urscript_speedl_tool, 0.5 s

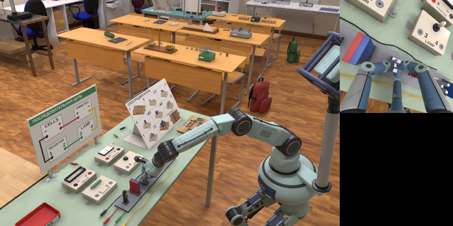R -119 997 1088, -47 84 29, 51 -1 86, 3, tips 0 -13 144, 6 6 142, -5 6 142. Base. Camera 1054, 0 51 86, 100 -1 0

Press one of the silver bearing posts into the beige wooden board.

speedl(in_tool([0.041, 0.003, -0.062, 0.00, 0.00, 0.00]), a=5)
rq_move(228)
set_thumb([0.000, 0.000, 0.000])
set_index([0.000, 0.000, 0.000])
set_middle([0.000, 0.000, 0.000])
set_base([0.000, 0.000, 0.000])
